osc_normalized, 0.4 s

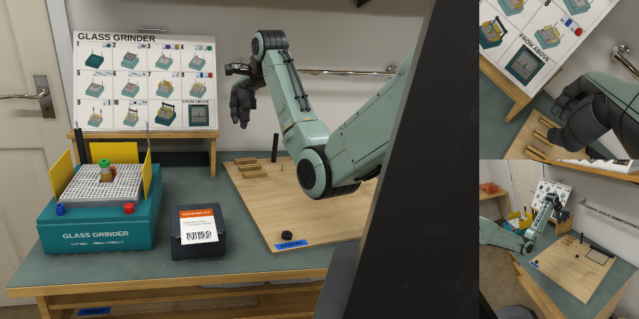R 517 500 204, 1 1 -100, 72 69 1, 24, tips 19 34 149, 31 77 150, 8 78 150, -13 49 79. Base. Camera -291 122 509, 81 38 -44, 44 -90 5

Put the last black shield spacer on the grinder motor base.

[0.580, -0.229, -0.178, -0.008, 0.018, -0.002, 0.58, 0.000, 0.000, 0.000, 0.000, 0.000, 0.000, 0.000, 0.000, 0.000, 0.000, 0.000, 0.000, 0.000, 0.000, 0.000]
